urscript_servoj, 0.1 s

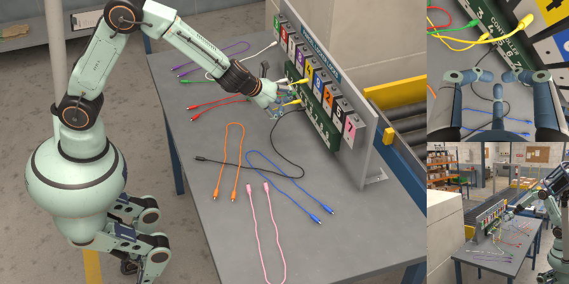R joints 22 16 107 75 25 -18, 580 -133 995, 68 13 -72, 33 -93 15, 16, tips 0 -17 133, 13 8 132, -14 8 132. Torso joints 218. Base. Camera 71 -1322 2088, 16 70 -70, 96 -28 -6
servoj([0.3758, 0.2792, 1.8755, 1.3153, 0.4379, -0.3133])
rq_move(226)
set_thumb([0.000, -0.017, 0.133])
set_index([0.013, 0.008, 0.132])
set_middle([-0.014, 0.008, 0.132])
set_torso([0.218])
set_base([0.000, 0.000, 0.0000])

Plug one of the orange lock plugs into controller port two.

servoj([0.3917, 0.1893, 1.9513, 1.1176, 0.3433, -0.4244])
rq_move(225)
set_thumb([0.000, -0.016, 0.132])
set_index([0.014, 0.008, 0.132])
set_base([0.000, 0.000, 0.0001])
